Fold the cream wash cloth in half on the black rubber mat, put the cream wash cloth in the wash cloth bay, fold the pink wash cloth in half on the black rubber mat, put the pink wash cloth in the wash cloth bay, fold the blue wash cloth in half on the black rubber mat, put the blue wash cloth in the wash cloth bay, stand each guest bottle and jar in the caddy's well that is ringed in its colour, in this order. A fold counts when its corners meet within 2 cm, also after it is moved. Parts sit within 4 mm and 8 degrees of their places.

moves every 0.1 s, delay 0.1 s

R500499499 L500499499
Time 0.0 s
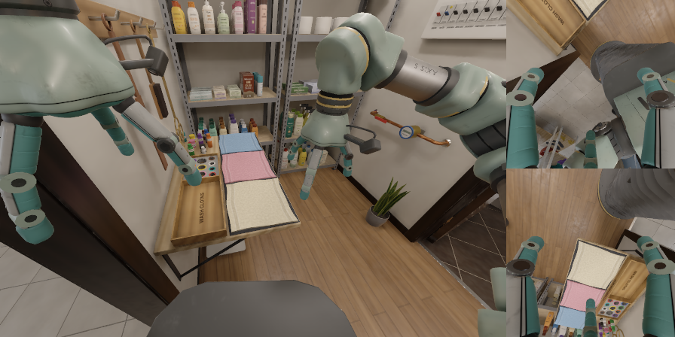C538 R532565329500600500400500497142t500418647i571541647m429541647e595528308 L457536289500600500600500503142t500582647i571459647m429459647e392490267 E499538

E492501
E472502
E441504
E408506
E377508
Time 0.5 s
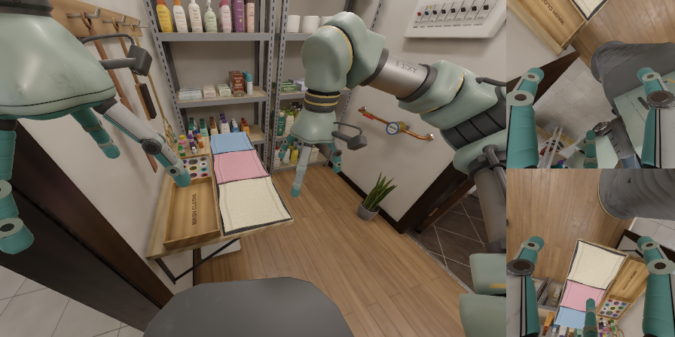C539 R527568330500600500400500493142t500418647i571541647m429541647e591531312 L453538287500600500600500507142t500582647i571459647m429459647e389492262 E491538

E354510
E340511
E337511
E345510
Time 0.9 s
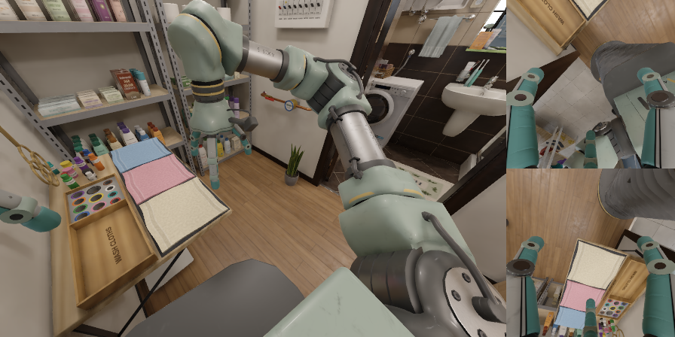C540 R481562331500600500416500446142t500418647i571541647m429541647e546525346 L437532258500600500584500554142t500582647i571459647m429459647e393487205 E458540

E362509
E389508
E423506
hold
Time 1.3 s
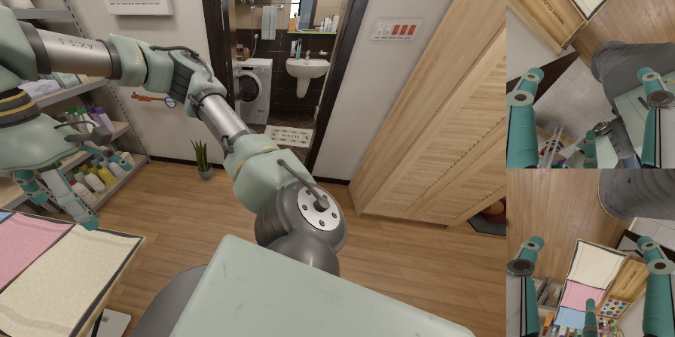C543 R421562302500600500463500407142t500418647i571541647m429541647e466525352 L428532217500600500537500593142t500582647i571459647m429459647e423487148 E426543

hold
hold
hold
hold
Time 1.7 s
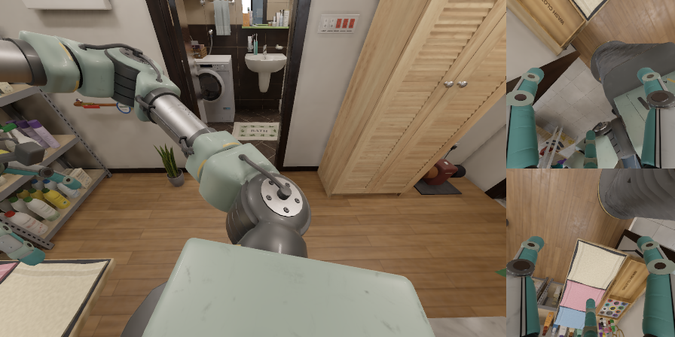C543 R409560285500600500483500401142t500418647i571541647m429541647e442523342 L433530203500600500517500599142t500582647i571459647m429459647e442485134 E420543

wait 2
E505500
E523501
E551503
E585506
E617508
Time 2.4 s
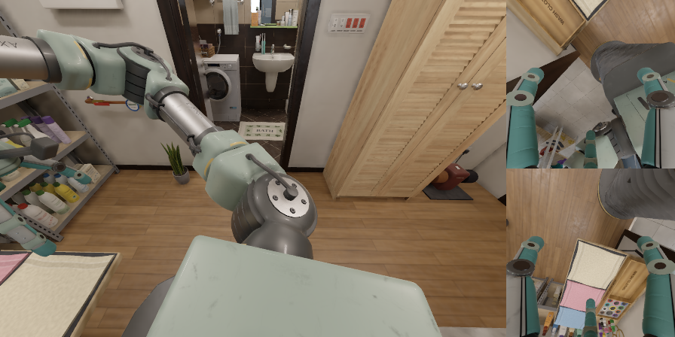C543 R411560288500600500479500402142t500418647i571541647m429541647e446523344 L432530205500600500521500598142t500582647i571459647m429459647e438485137 E426543

E643510
E659511
E665512
E660512
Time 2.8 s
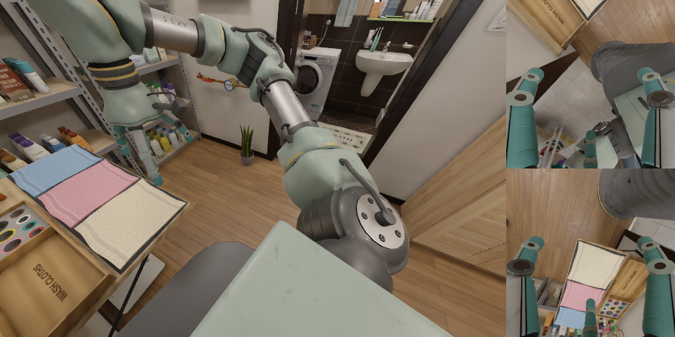C545 R447561322500600500436500423142t500418647i571541647m429541647e504524355 L426532239500600500564500577142t500582647i571459647m429459647e399486176 E459546

E645511
E620509
E588506
E552503
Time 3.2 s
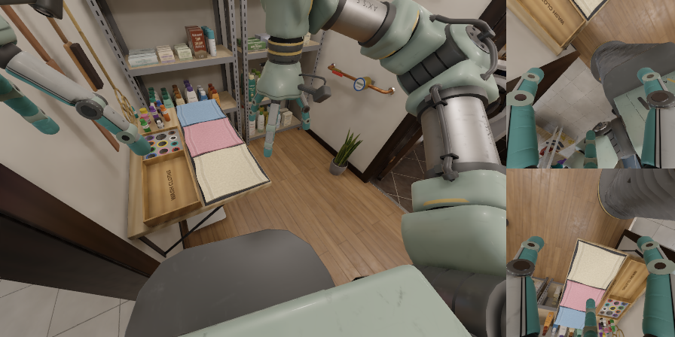C548 R515560337500600500403500476142t500418647i571541647m429541647e581523329 L449531282500600500597500524142t500582647i571459647m429459647e390485247 E493548

hold
hold
hold
hold
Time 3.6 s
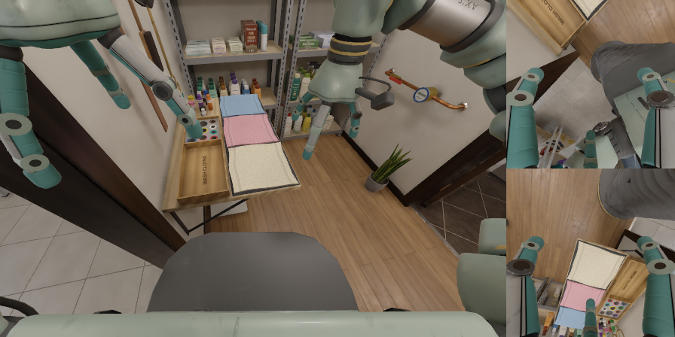C549 R539557331500600500400500500142t500418647i571541647m429541647e601520309 L462527293500600500600500500142t500582647i571459647m429459647e396482273 E500549

hold
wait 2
B500495505
B501487513
B502478522
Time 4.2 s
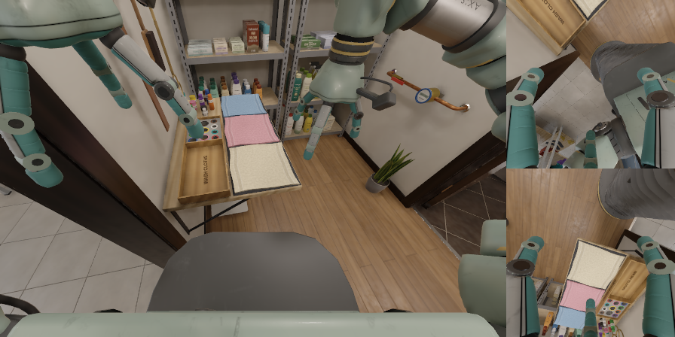C549 R539557331500600500400500499142t500418647i571541647m429541647e603520309 L462528293500600500600500501142t500582647i571459647m429459647e398482272 E500549

B503470530
B503461538
B505453546
B506447553
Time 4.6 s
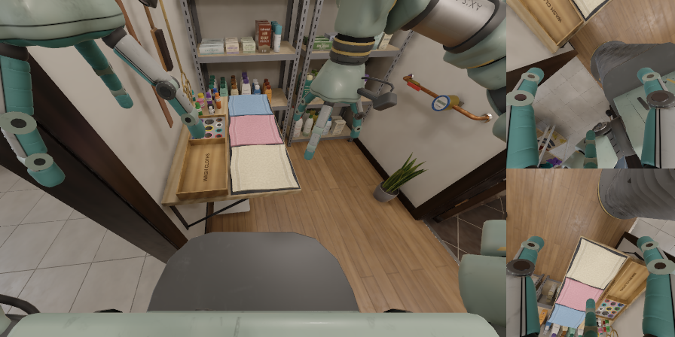C549 R539561333500600500400500496142t500418647i571541647m429541647e603524313 L464531292500600500600500504142t500582647i571459647m429459647e400486269 E500549

B507441559
B507436565
B508432569
B509429572
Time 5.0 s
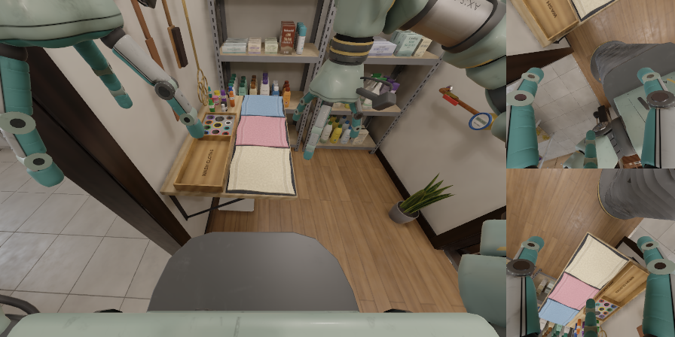C549 R538561338500600500400500494142t500418647i571541647m429541647e602524319 L464532296500600500600500506142t500582647i571459647m429459647e400486272 E500549

B510427573
B510426574
B509426574
B509427573
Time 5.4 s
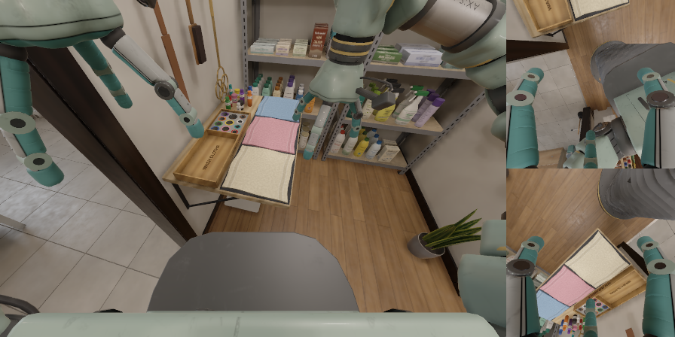C548 R540562339500600500400500495142t500418647i571541647m429541647e604525319 L466532297500600500600500505142t500582647i571459647m429459647e401487273 E500549

B509430571
B508433567
B507438563
B507443557
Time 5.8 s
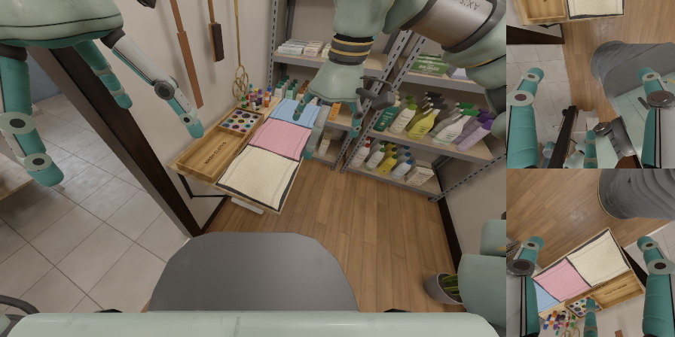C548 R539560333500600500400500496142t500418647i571541647m429541647e602523313 L464530293500600500600500504142t500582647i571459647m429459647e399485270 E500549

B506449551
B504456544
B503464536
B502473528
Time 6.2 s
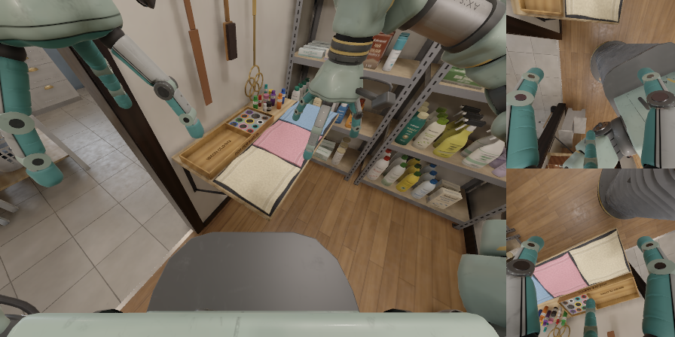C549 R540563332500600500400500496142t500418647i571541647m429541647e602525311 L465533291500600500600500504142t500582647i571459647m429459647e399487268 E500549

B502481519
B501490510
hold
hold
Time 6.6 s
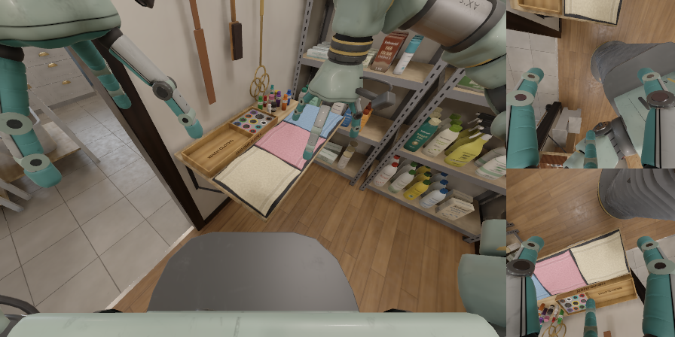C548 R539559328500600500400500501142t500418647i571541647m429541647e601522305 L462529291500600500600500499142t500582647i571459647m429459647e396484271 E500549

hold
hold
hold
hold
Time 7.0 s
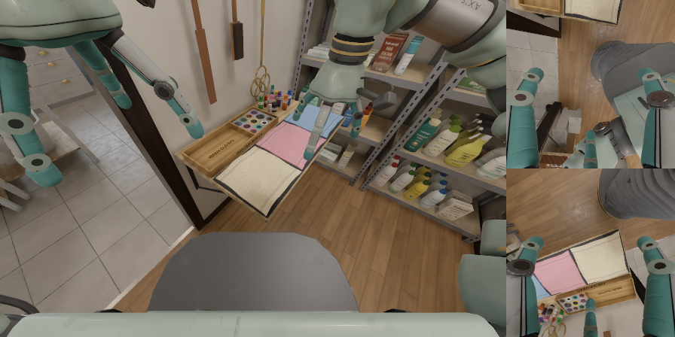C549 R538561330500600500400500499142t500418647i571541647m429541647e600524308 L461531292500600500600500501142t500582647i571459647m429459647e396485271 E500549

hold
hold
hold
B500498502
B501492509
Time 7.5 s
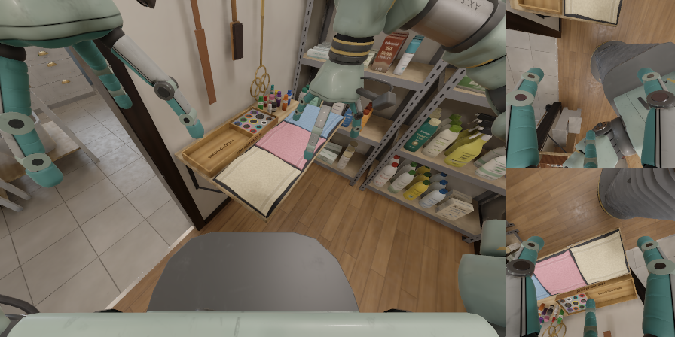C548 R540559328500600500400500501142t500418647i571541647m429541647e602522305 L463529291500600500600500499142t500582647i571459647m429459647e397484271 E500549

B502483518
B504473528
B506465537
B507457545
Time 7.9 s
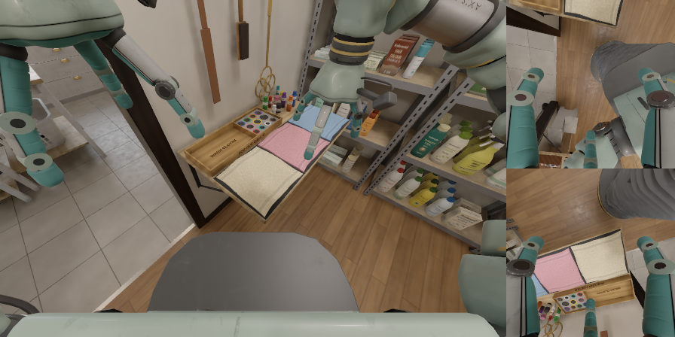C548 R536559333500600500400500498142t500418647i571541647m429541647e600522311 L460529293500600500600500502142t500582647i571459647m429459647e396483272 E500549

B508450552
B510444559
B512439566
B513434571
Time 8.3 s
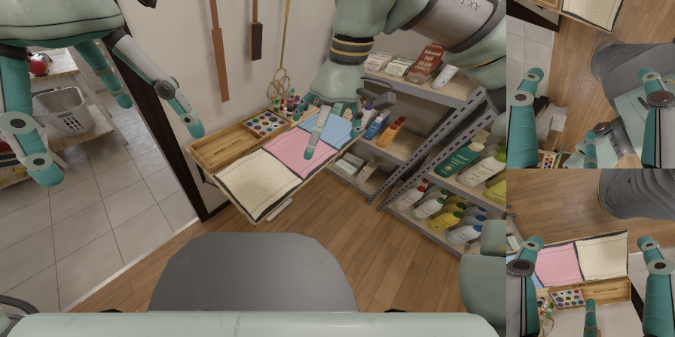C549 R538557335500600500400500493142t500418647i571541647m429541647e602520317 L464527292500600500600500507142t500582647i571459647m429459647e400482268 E500549

B513430574
B514428577
B515427578
B515426579
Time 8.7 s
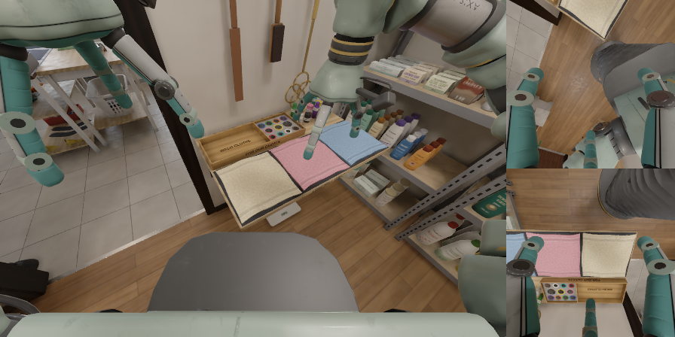C549 R539561334500600500400500494142t500418647i571541647m429541647e602524315 L464531292500600500600500506142t500582647i571459647m429459647e400486268 E500549

B514427578
B514429576
B513433572
B512436568
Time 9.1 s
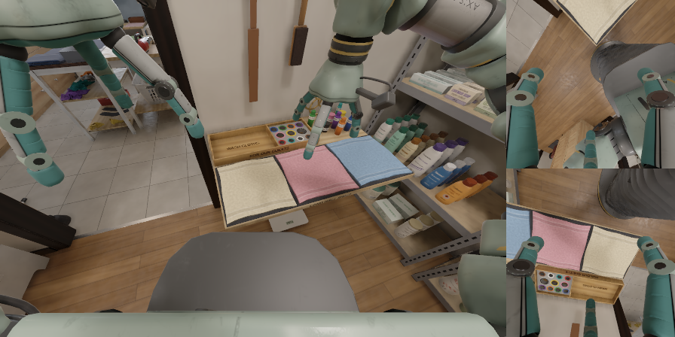C549 R540560334500600500400500494142t500418647i571541647m429541647e603523315 L465530292500600500600500506142t500582647i571459647m429459647e400485268 E500549

B511442562
B509447556
B508454549
B506461541
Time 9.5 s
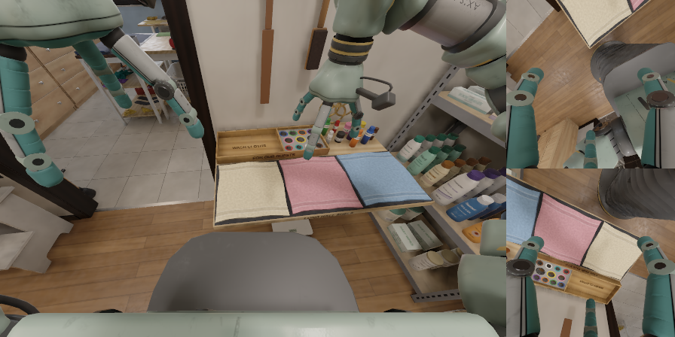C549 R539560333500600500400500497142t500418647i571541647m429541647e601523312 L463530292500600500600500503142t500582647i571459647m429459647e398484270 E500549

B505470532
B503479523
B502488514
B503495505
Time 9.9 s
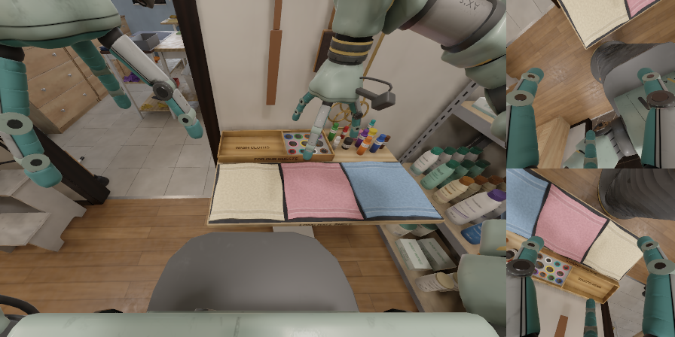C549 R540560330500600500400500501142t500418647i571541647m429541647e601522306 L463530293500600500600500499142t500582647i571459647m429459647e396484273 E500549

B511499500
B523501499
B534501500
B536500500
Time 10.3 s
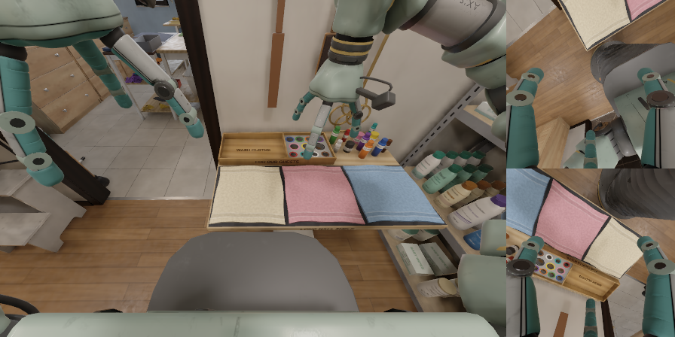C548 R540559334500600500400500502142t500418647i571541647m429541647e602523311 L463530298500600500600500498142t500582647i571459647m429459647e397484281 E500549

B529499500
B515500500
hold
hold
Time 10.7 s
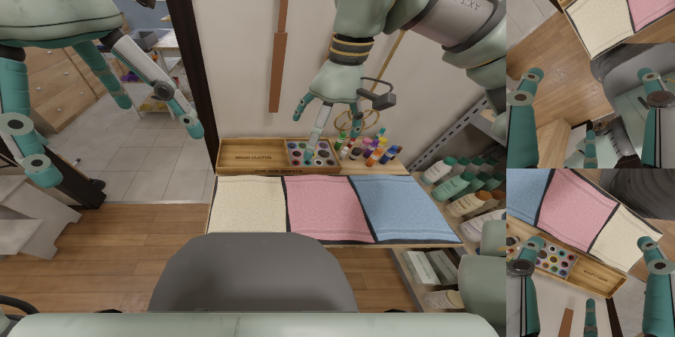C549 R538560327500600499400500500142t500418647i571541647m429541647e601522303 L462530290500600499600500500142t500582647i571459647m429459647e396484267 E500549

hold
hold
hold
hold
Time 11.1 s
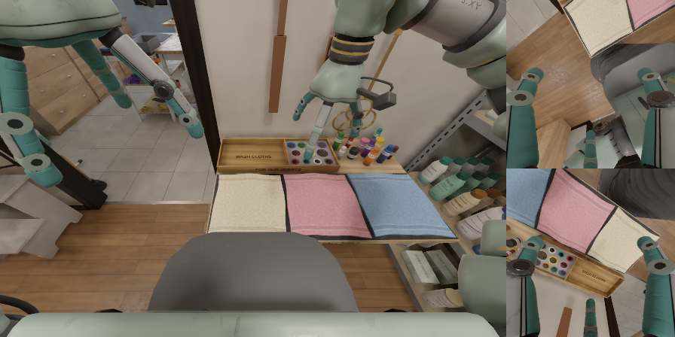C549 R538564337500600500400500500142t500418647i571541647m429541647e600527314 L461534299500600500600500500142t500582647i571459647m429459647e396489279 E500549

hold
hold
hold
hold
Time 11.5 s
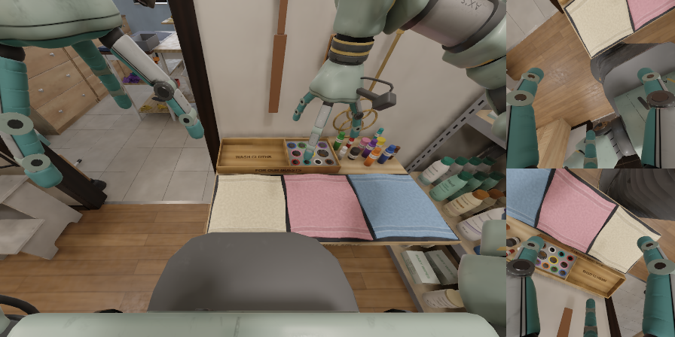C548 R540558331500600500400500500142t500418647i571541647m429541647e602521309 L463528294500600500600500500142t500582647i571459647m429459647e397483274 E500549

hold
hold
hold
hold
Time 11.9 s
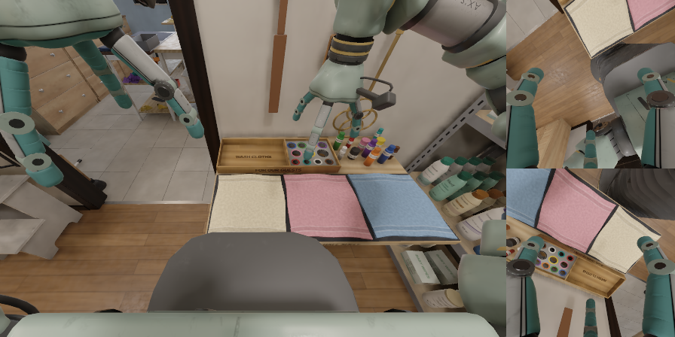C548 R540558332500600500400500500142t500418647i571541647m429541647e602521309 L463529295500600500600500500142t500582647i571459647m429459647e397483274 E500549

L499498498501499500500
L496498499501498500500
L493498500501496500500
L489498501502493500500e494500491
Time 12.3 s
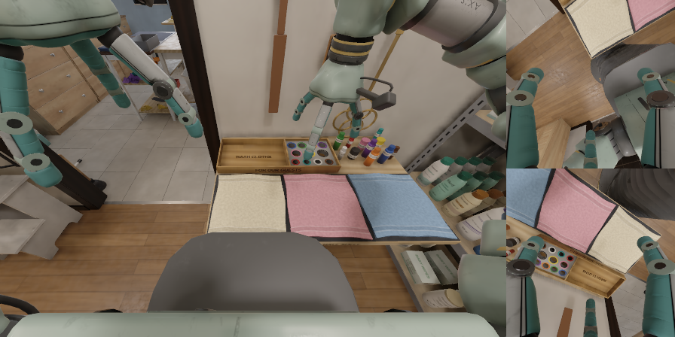C548 R540558332500600500400500500142t500418647i571541647m429541647e602521309 L462528295500600501600500502142t500582647i571459647m429459647e397483274 E500549

L486497502503490500500e492499486
L482496502503488500500e490498482
L478496502504486500500e488499479
L474495502504484500500e486501476
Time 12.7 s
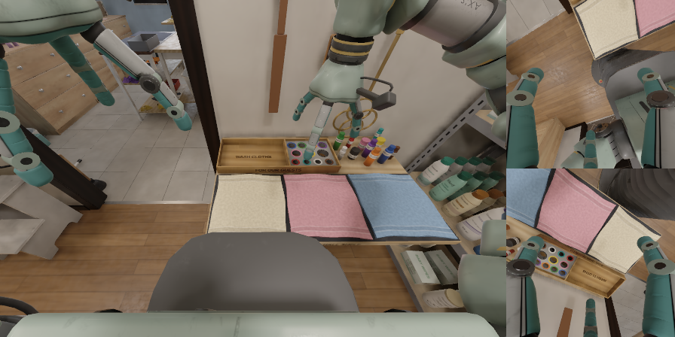C548 R540558332500600500400500500142t500418647i571541647m429541647e602521309 L457528296500600503599500513142t500582647i571459647m429459647e393483268 E500549

L471496502505482499500e484502473
L467495501505480499500e482504470
L464496500505478498500e480506467
L461497499505476497500e478509465
